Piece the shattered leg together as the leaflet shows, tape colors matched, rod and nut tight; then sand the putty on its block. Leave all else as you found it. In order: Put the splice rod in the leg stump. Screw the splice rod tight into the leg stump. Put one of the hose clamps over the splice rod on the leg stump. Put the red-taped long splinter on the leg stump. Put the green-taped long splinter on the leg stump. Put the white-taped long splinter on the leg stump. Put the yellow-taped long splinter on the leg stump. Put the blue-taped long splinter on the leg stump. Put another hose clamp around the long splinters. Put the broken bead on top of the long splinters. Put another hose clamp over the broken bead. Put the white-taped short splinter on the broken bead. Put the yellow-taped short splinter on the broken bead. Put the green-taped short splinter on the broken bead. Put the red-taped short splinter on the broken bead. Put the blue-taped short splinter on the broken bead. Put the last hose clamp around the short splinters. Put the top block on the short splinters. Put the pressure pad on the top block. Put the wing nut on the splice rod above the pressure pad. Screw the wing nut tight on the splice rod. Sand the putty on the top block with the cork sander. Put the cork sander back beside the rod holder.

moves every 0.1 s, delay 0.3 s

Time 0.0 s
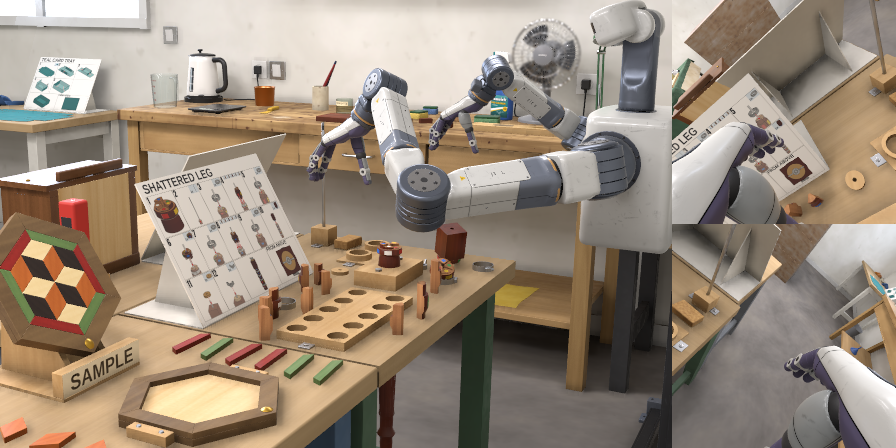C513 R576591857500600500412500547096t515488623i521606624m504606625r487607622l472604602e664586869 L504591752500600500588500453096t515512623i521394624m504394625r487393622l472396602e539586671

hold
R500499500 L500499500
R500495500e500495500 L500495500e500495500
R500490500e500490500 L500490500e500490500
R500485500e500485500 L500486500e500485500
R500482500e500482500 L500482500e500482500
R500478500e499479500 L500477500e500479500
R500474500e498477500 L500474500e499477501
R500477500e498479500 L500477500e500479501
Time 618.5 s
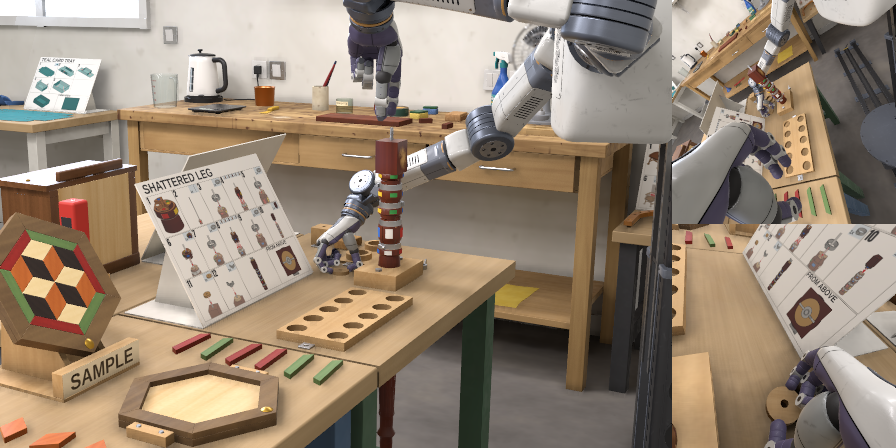C513 R503650766514593466407500463021t517521607i517570608m506543574r490540566l478539559e585569769 L518536592500600500483500401031t513476624i521426625m504433625r490458557l478459551e578500526

Rt500504499i501495499m500500497r500500497
Rm500500497r500500497l500500498
Rt500502500i500496499m500500497r500500497l500500498
R500499500r500501498l500501498
R500494500l500501499
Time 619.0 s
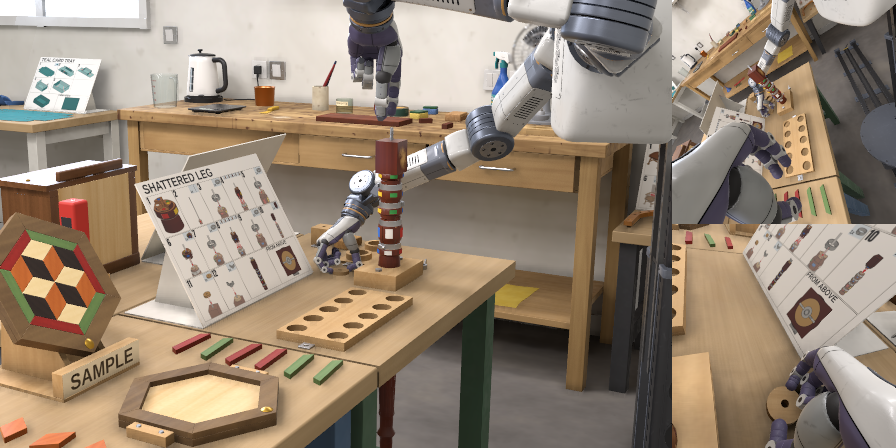C513 R503650766514593466407500463020t517522606i517570608m506543570r490540562l479539556e585569769 L518536592500600500483500401031t513476624i521426625m504433625r490458557l478459551e578500526

R500487500
R499480501r499501501l500500501e510493514
R498476502e509490515
R495468504
R492460505
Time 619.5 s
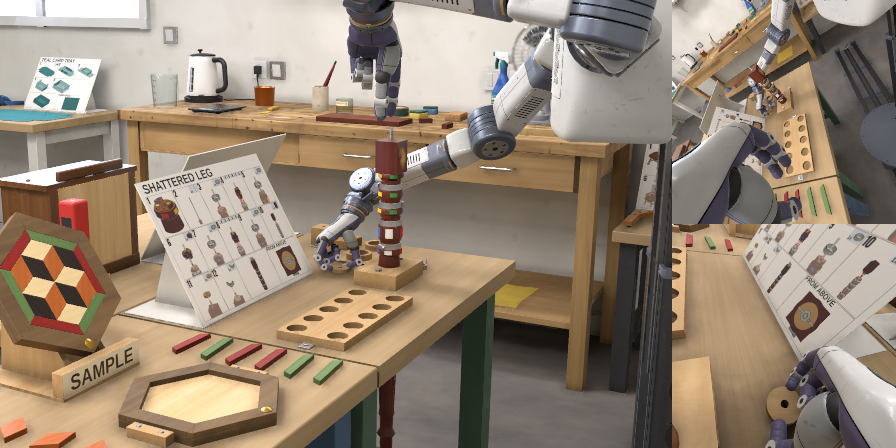C513 R503648766514593466407500463020t517522607i517570608m506543567r490541559l479540554e587569770 L518536592500600500483500401031t513476624i521426625m504433625r490458557l478459551e578500526

R489454507
R488452508
R488451508
R488450508
R489451508
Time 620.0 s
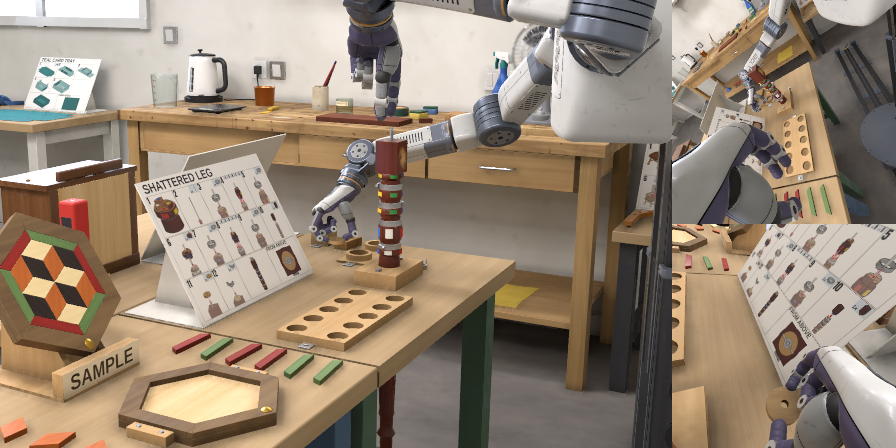C513 R500630768514593466407500463020t517522607i517570608m506543567r490541561l478540555e590562779 L518536592500600500483500401031t513476624i521426625m504433625r490458557l478459551e578500526

R489451508
R488450508e490479509
R488450508e488478508
R488451508e487479505
R488450508
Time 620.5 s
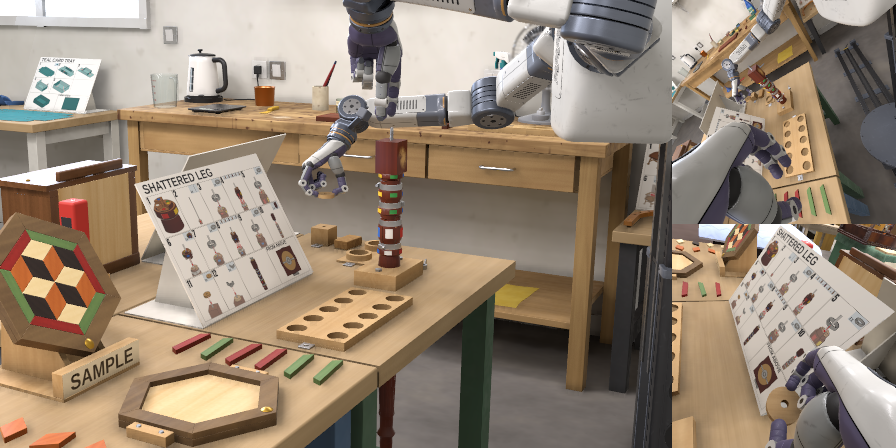C513 R494604772514593466407500463020t517522607i517570608m506543567r490541561l478540555e588553784 L518536592500600500483500401031t513476624i521426625m504433625r490458557l478459551e578500526

R489451508
R489451507
R491451505
R497451503
R512458495
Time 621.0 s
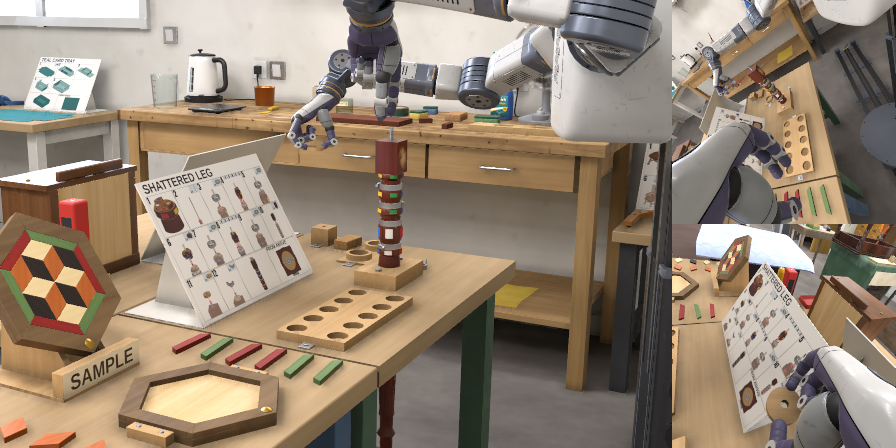C513 R488578776514593466407500463020t517522607i517570608m506543567r490541561l478540555e581542787 L518536592500600500483500401031t513476624i521426625m504433625r490458557l478459551e578500526

R527469487
R539484480e540499520
R544496477e547498520
R545503475t501502499e549496518
R545505475t501503499r500500499l501500499e549490516
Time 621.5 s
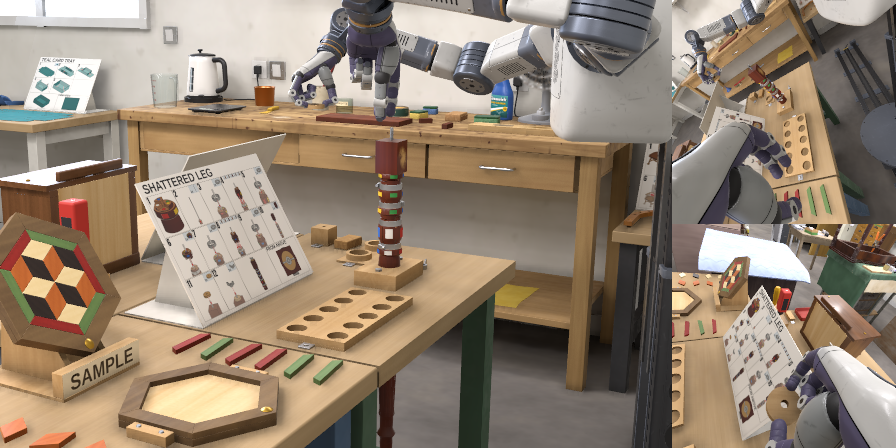C513 R490556775514593466407500463020t517522607i517570608m506543567r490541561l478540555e582535790 L518536592500600500483500401031t513476624i521426625m504433625r490458557l478459551e578500526

R543506475i501495499m500501499
R541504477i501495498r500501498l500501498
R537504480m500501498r500501498
R532504483
R525505486
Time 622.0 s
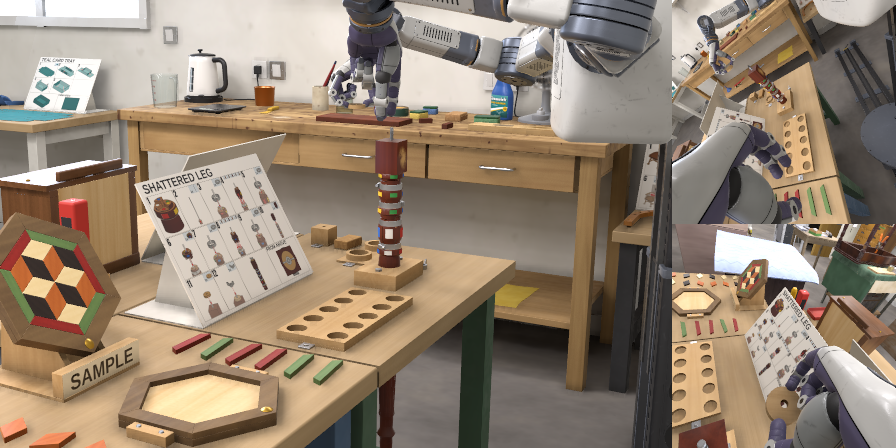C513 R513556763514593466407500463020t517522607i517570608m506544567r490541560l479540554e607531799 L518536592500600500483500401031t513476624i521426625m504433625r490458557l478459551e578500526

R519506489
R512510493t499502499i500497499
R507513496m500499501r500500501l501500501
R503512499m500499502l501499501
R500509500r500500502
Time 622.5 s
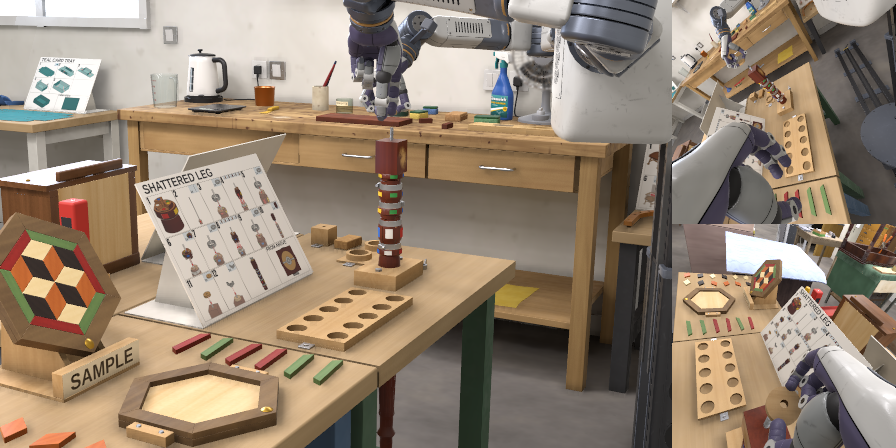C513 R528558754514593466407500463020t517522607i517569608m506545565r490542558l478541553e622517803 L518536592500600500483500401031t513476624i521426625m504433625r490458557l478459551e578500526

R499505501l500499501
R500502500
hold
hold
hold
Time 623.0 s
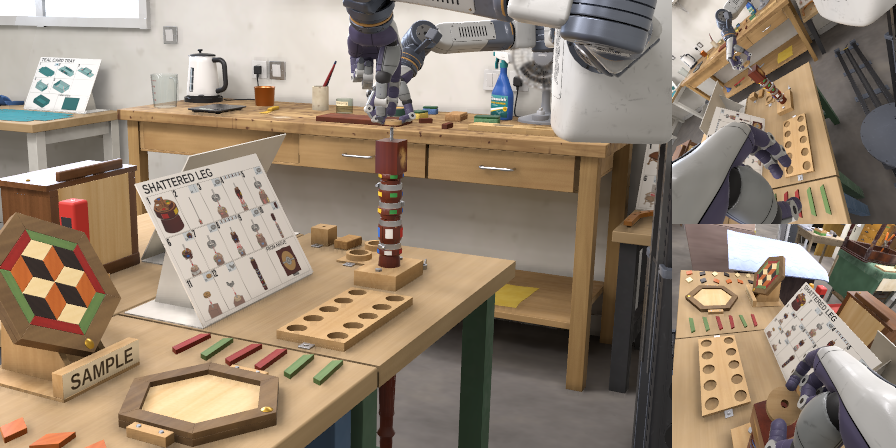C513 R530563753514593465407500463020t517522607i517570608m506544567r490542560l479540554e624515803 L518536592500600500483500401031t513476624i521426625m504433625r490458557l478459551e578500526

R499502501
R499503501499500499500
R499504500
R499503500
hold
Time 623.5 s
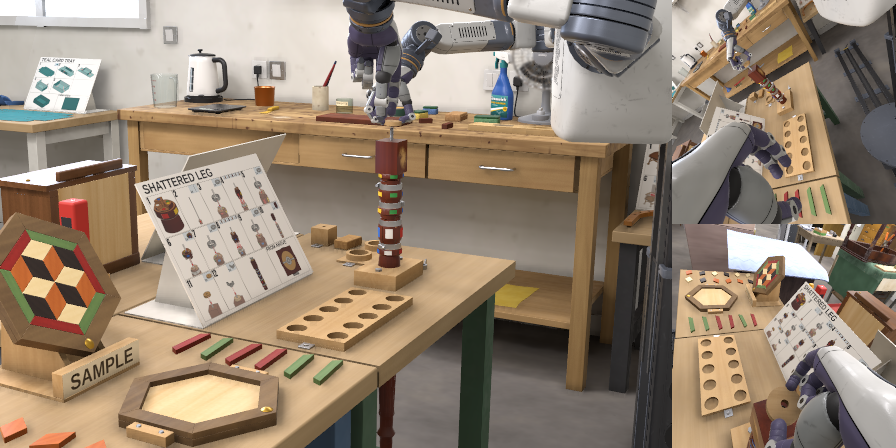C513 R530564754514593465407500463020t517522607i517570608m506544567r490542560l478540554e624515803 L518536592500600500483500401031t513476624i521426625m504433625r490458557l478459551e578500526

R500501500
R500501500
R500502500
R500503500
R500503500
hold
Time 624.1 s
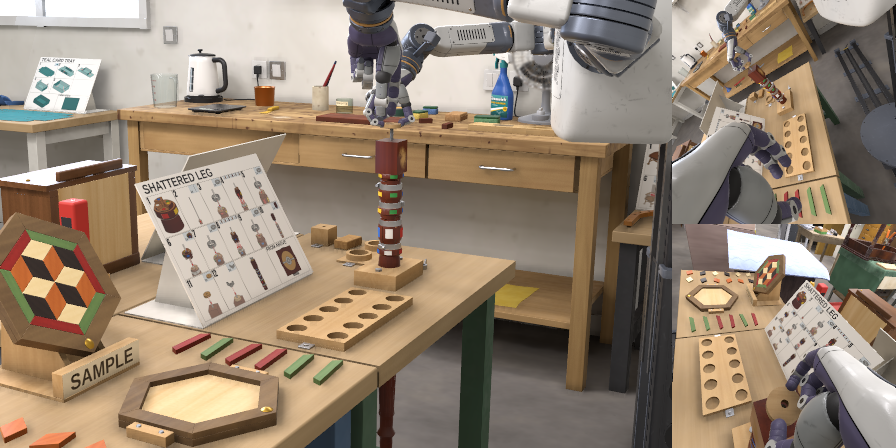C513 R530565754515592465407501463020t517522607i517570608m506544567r490542560l478540554e623516803 L518536592500600500483500401031t513476624i521426625m504433625r490458557l478459551e578500526

hold
hold
R500504500
R501507500
R501510500
R500509500
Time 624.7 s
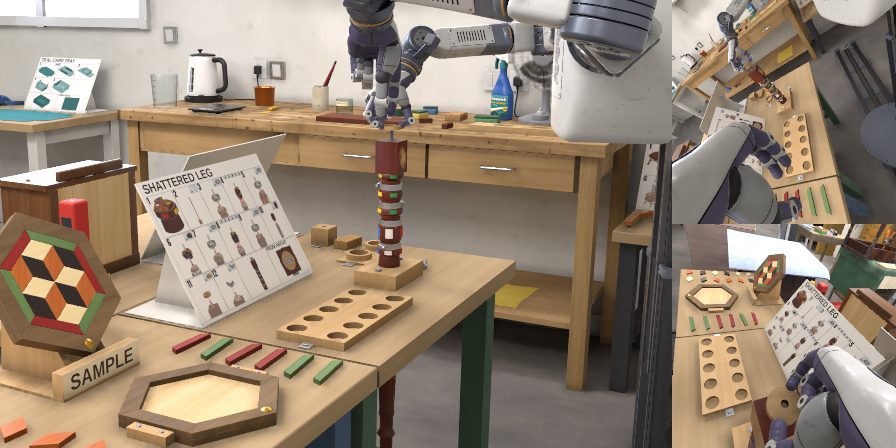C513 R530566754515592465407501463020t517522607i517570608m506544567r490542560l478540554e623517803 L518536592500600500483500401031t513476624i521426625m504433625r490458557l478459551e578500526

R500509500
R500507500
R500505500
R500503500
R500502500
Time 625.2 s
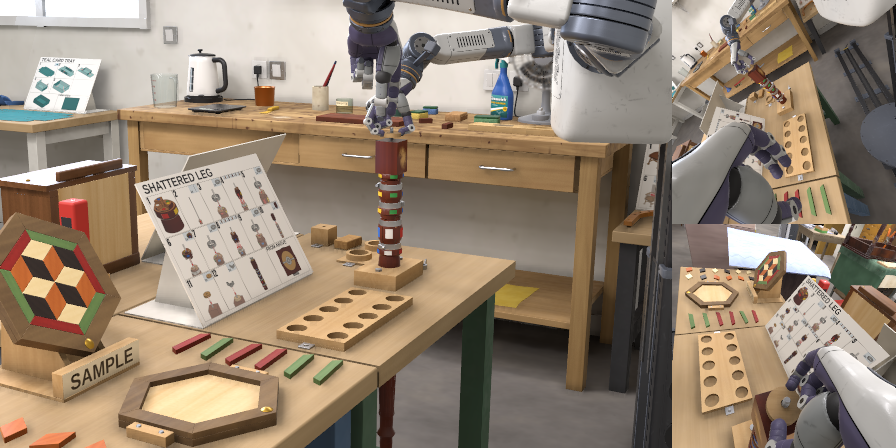C513 R530570754515592465407501463020t517522607i517570608m506544567r490542560l478540554e623518802 L518536592500600500483500401031t513476624i521426625m504433625r490458557l478459551e578500526

hold
hold
Rt500501500i500498500
Rt500500501i500499500
Rt500498500i500502500
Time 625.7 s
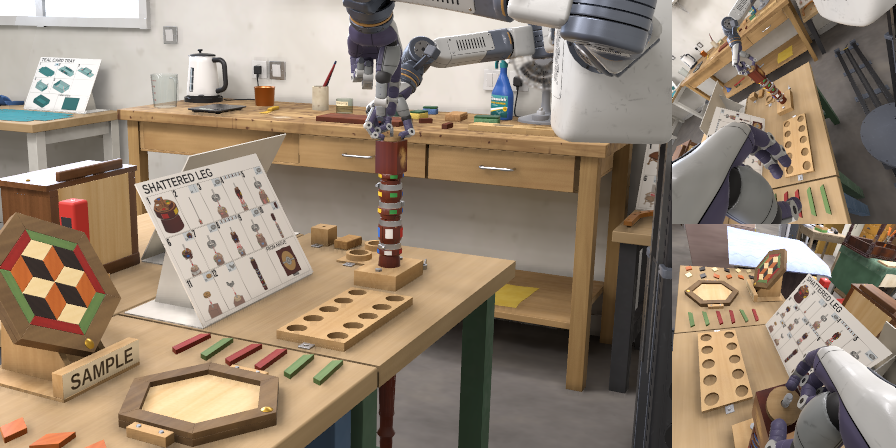C513 R530572754515592465407501463020t517522607i517570608m506544567r490542560l478540554e623518802 L518536592500600500483500401031t513476624i521426625m504433625r490458557l478459551e578500526

Rt499495500i499504499
Rt497493500i499508499m500500502r500499501l500500501
Rm500500504r500500502l501499502
Rt498496500i500503500m500500505r500500502l501499503
Rt500497500m500500504r500500502
Rm500500503r500500502l500500502
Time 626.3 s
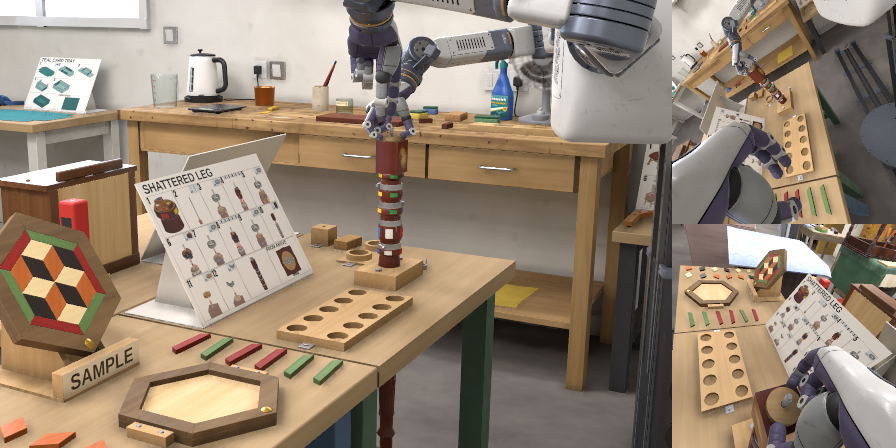C513 R530572754515592465407501463027t516518607i516575607m506544568r490542561l478540555e623518802 L518536592500600500483500401031t513476624i521426625m504433625r490458557l478459551e578500526

Rr500500502l500500502
Rr500500502
hold
Rr500499501
R500500500
R500496500r500499501
R500490500t501500499
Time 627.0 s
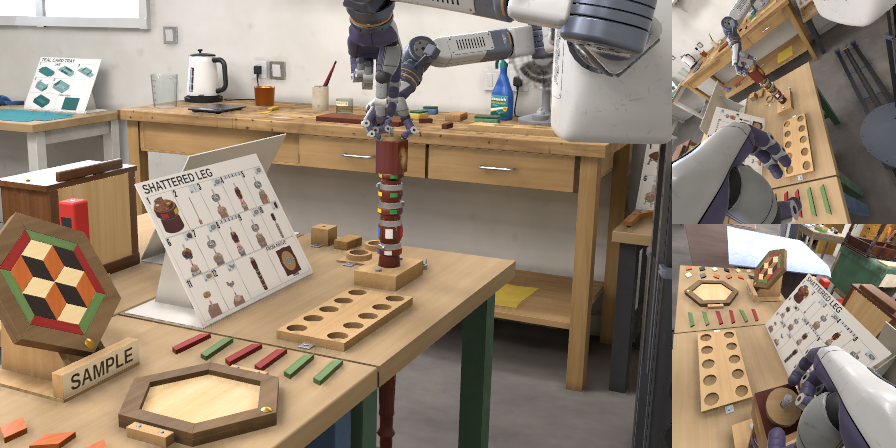C513 R530572754515592465407501463031t515514607i516578607m506543574r490541565l479539559e623518802 L518536592500600500483500401031t513476624i521426625m504433625r490458557l478459551e578500526

R500483500t501502499
R501480500
R501480498t500501500
R501481497
R500483494
R501487493
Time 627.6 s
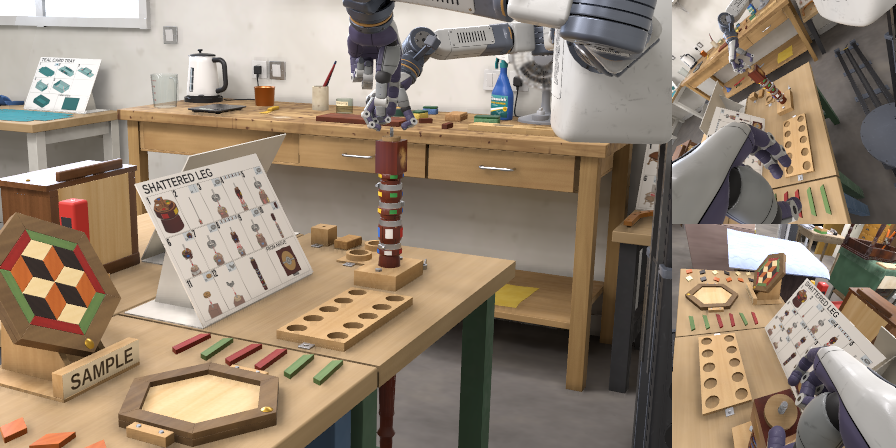C513 R530566754515592465407501463030t516516607i516578607m506543574r490540566l479539559e624516803 L518536592500600500483500401031t513476624i521426625m504433625r490458557l478459551e578500526

R501491493
R501494495
hold
hold
hold
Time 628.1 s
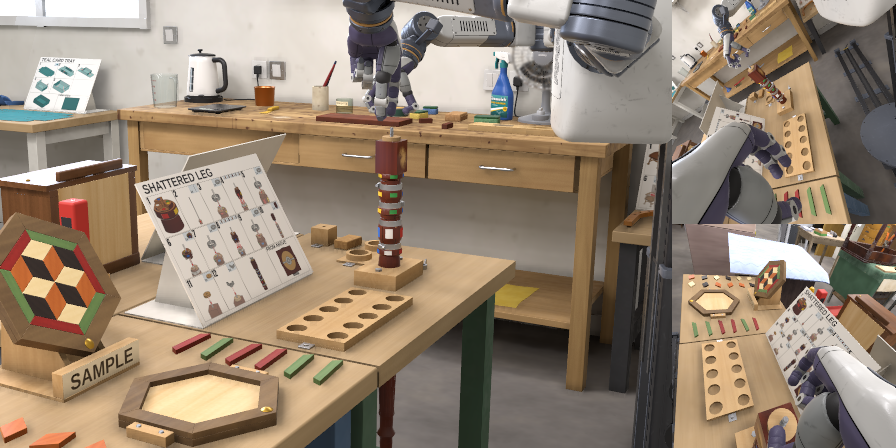C513 R531558751515592465407501463030t516516607i516578607m506543574r490540566l479539559e624515803 L518536592500600500483500401031t513476624i521426625m504433625r490458557l478459551e578500526

Rt500500501i499501502
Rt501496508i498507510
Rt502487515i498517516
Rt498478514i500521513
Rt498479507i501515506
Rt499486501
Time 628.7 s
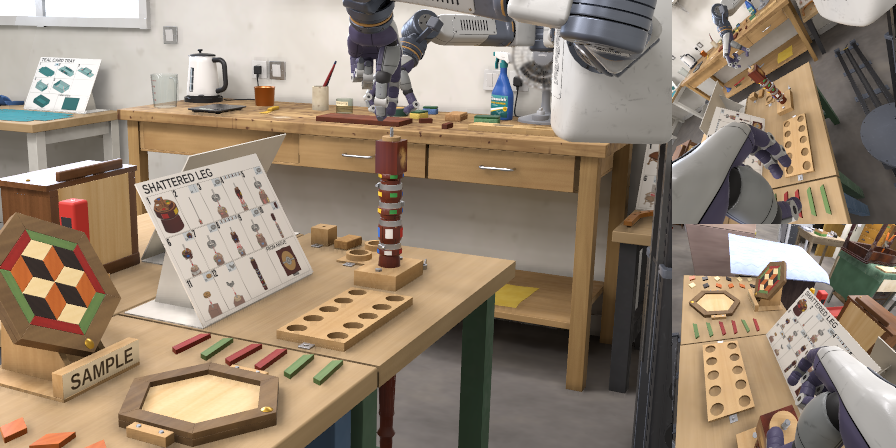C513 R531557750515592465407501463035t517513613i514583615m506543574r490540566l479539559e623515803 L518536592500600500483500401031t513476624i521426625m504433625r490458557l478459551e578500526

Rt500494500i501504499
Rt500497499
hold
Rt500503501i500499500
R500499505501501500500t500515502i500488501
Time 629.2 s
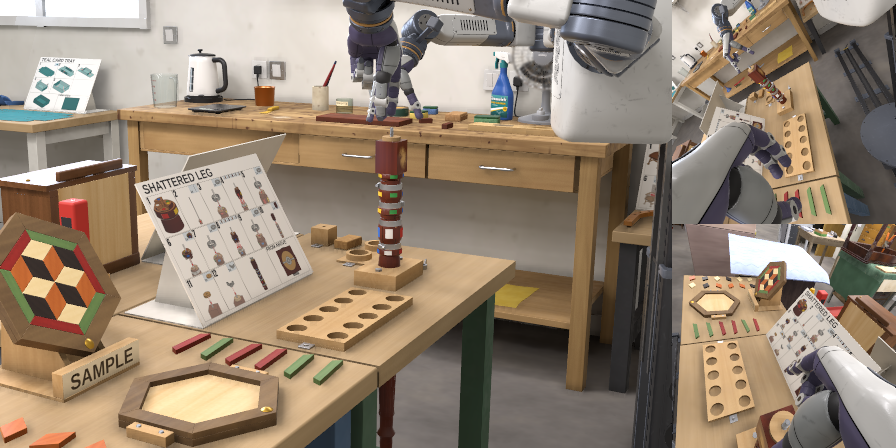C513 R531557750515592465407501463070t515488623i515603625m506543574r490540566l479539559e623515803 L518536592500600500483500401031t513476624i521426625m504433625r490458557l478459551e578500526

R499497513501502500500t500515501
R499495526502505501500i500492499
R499494539504508501500t499509499i499492499
R501501546506512502500t499512500i499490500
R504512548507515502500t500513500i500488500
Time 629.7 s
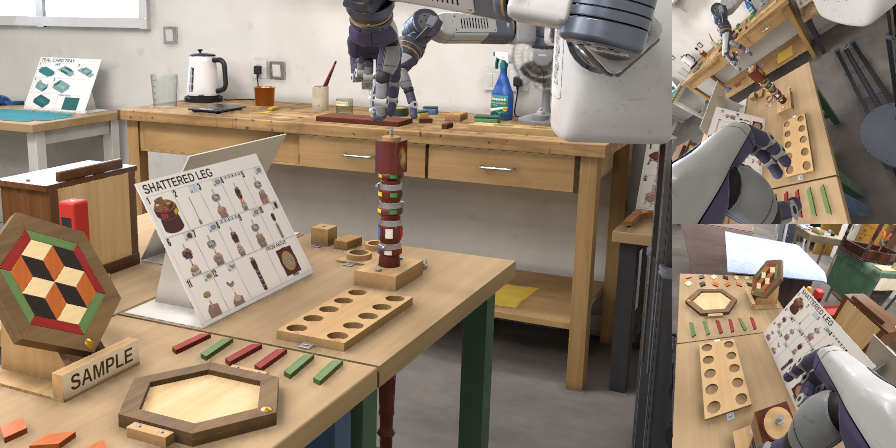C513 R530557754514593465406501465050t516502625i516591626m506543574r490540566l479539559e624513803 L518536592500600500483500401031t513476624i521426625m504433625r490458557l478459551e578500526

R509528539508516502500t500511500i500488500
R512542523508515501500t500509500i500495500
R514550509507513501500t500501500i500494500
R513549502506511501500t500502500
R513545499505510500500t501500500i500497500e491500501
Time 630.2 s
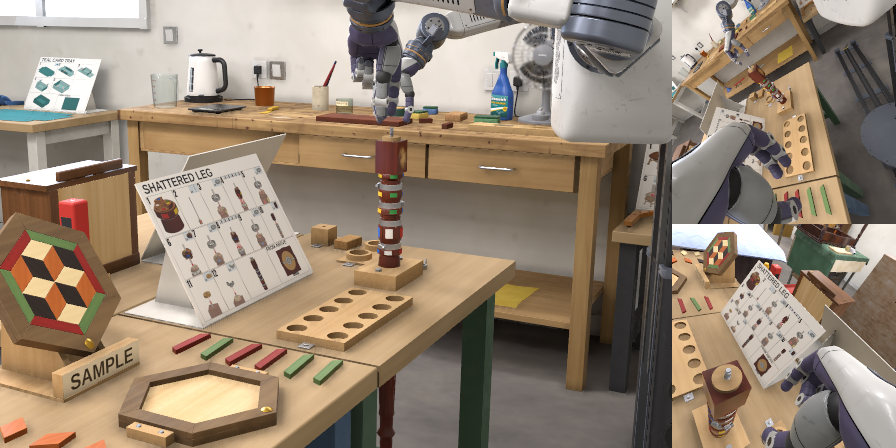C513 R532563775504596474401501488026t515518624i515575626m506543574r490540566l479539559e632495801 L518536592500600500483500401031t513476624i521426625m504433625r490458557l478459551e578500526

R512542498504509500500t501506499i501494499m500500499r500500498l500501499e497514504
R511540498504508500500t501500500i500499500m500500501r499500500l500500501
R511541498505509500500t500504499i500495499m500500499r500500499l501500500
R512544499506510500500t499500500i499502500m500500501r500500501l500500501
R512548499506510500500
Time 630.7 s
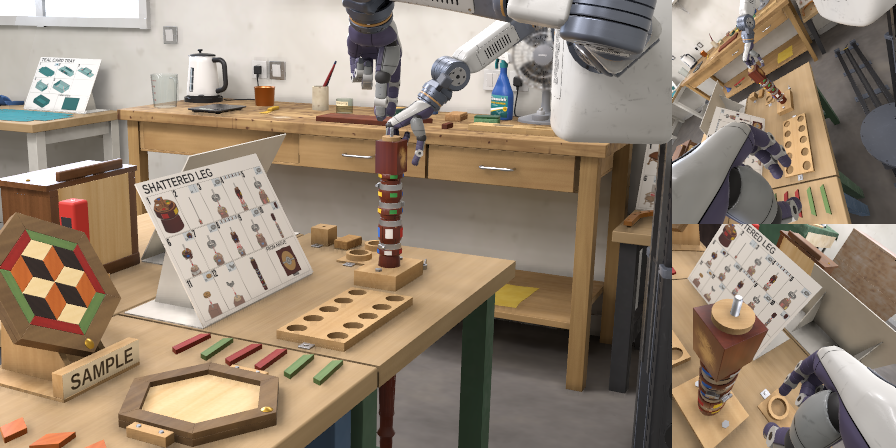C513 R539588776500598482400501507018t515523624i516569625m506543573r490540565l479539559e630493800 L518536592500600500483500401031t513476624i521426625m504433625r490458557l478459551e578500526

R513551499506511500500t500499501
R513552499506511499500
R513550498506511499500
R511545499505510499500
R510539499504508499500
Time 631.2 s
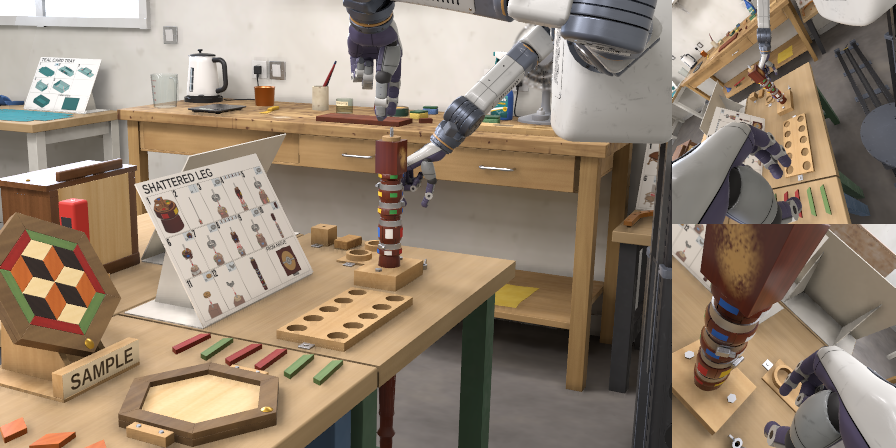C513 R546612776499600492403501525019t515523624i515570625m506543574r490540566l478539560e628510802 L518536592500600500483500401031t513476624i521426625m504433625r490458557l478459551e578500526

R508533500504507499500
R505527500
R503521499
R501515500
R500510500
